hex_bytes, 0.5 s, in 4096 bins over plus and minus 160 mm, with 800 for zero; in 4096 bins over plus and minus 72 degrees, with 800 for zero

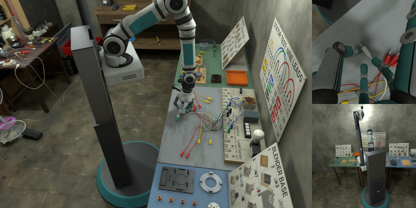R 101 973 1059, -13 99 2, 98 13 -12, 36, tips 0 -26 147, 112 -36 130, 16 21 147, -15 21 147, -111 -36 131. Base. Camera 1017, -5 66 75, 100 7 0

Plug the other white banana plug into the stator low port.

81784794580380181ECE18008318008008008007D87D98008177D87FF800800800800800800
